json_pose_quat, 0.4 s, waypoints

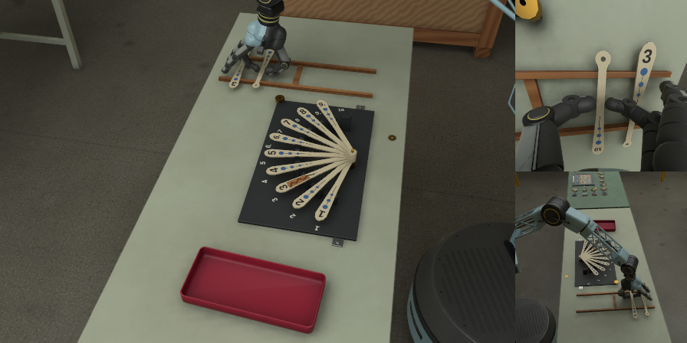R 762 -471 9, 13 -4 -99, 94 -33 14, 15, tips 0 -21 158, 30 105 171, 0 17 160, -30 106 171. Camera 855 937 1008, -3 -70 -71, -100 8 -4
{"arm": {"position": [0.762, -0.471, 0.009], "rotation": [0.056, 0.813, 0.578, 0.041], "gripper": 0.015, "thumb": [0.000, -0.021, 0.158], "index": [0.030, 0.105, 0.171], "middle": [0.000, 0.017, 0.160], "ring": [-0.030, 0.106, 0.171]}}

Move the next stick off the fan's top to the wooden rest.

{"arm": {"position": [0.756, -0.459, 0.033], "rotation": [0.055, 0.803, 0.592, 0.042], "gripper": 0.019, "thumb": [0.000, -0.022, 0.158], "index": [0.030, 0.123, 0.159], "middle": [0.000, 0.020, 0.160], "ring": [-0.030, 0.122, 0.159]}}
